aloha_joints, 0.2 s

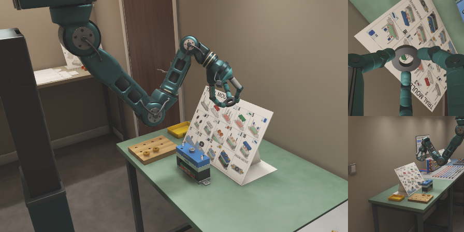R joints 1 28 119 -38 -101 -133, 554 -80 321, 37 -4 -93, -39 90 -19, 40, tips 0 -28 152, 25 15 152, -24 14 152. Torso joints 831. Base. Camera -123 -977 746, 41 82 -39, 88 -47 -7
[0.020, 0.491, 2.074, -0.657, -1.768, -2.320, 0.27, 0.000, -0.028, 0.152, 0.025, 0.015, 0.152, -0.024, 0.014, 0.152, 0.831, 0.000, 0.000, 0.000]

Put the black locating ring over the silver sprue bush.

[0.020, 0.494, 2.062, -0.656, -1.763, -2.316, 0.17, 0.000, -0.014, 0.147, 0.008, 0.002, 0.143, -0.007, 0.005, 0.145, 0.831, -0.054, 0.000, 0.000]
